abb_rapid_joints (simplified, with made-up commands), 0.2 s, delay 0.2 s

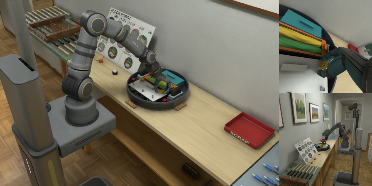R joints -17 19 -27 120 -14 19 41, 467 -80 69, -14 9 -99, 80 -58 -16, 29, tips 12 19 105, 20 60 105, 5 60 105. Torso joints 557. Base. Camera -392 -912 922, 53 61 -59, 76 -65 1
MoveAbsJ [-17.4,19.0,-27.3,120.4,-14.3,18.9,41.4], v10, fine, tool0;
g_MoveTo 28.9;
Set_thumb [12.2,18.5,104.6];
Set_index [19.6,60.0,104.9];
Set_middle [4.9,60.1,105.3];
Set_torso [556.7];
Set_base [0.0,0.0,0.0];

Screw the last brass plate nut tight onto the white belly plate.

MoveAbsJ [39.6,19.7,24.2,118.7,14.1,18.5,-39.3], v1500, fine, tool0;
Set_thumb [12.3,18.3,104.7];
Set_index [19.6,60.1,105.0];
Set_middle [5.9,60.2,105.3];
Set_base [-0.1,0.1,0.0];
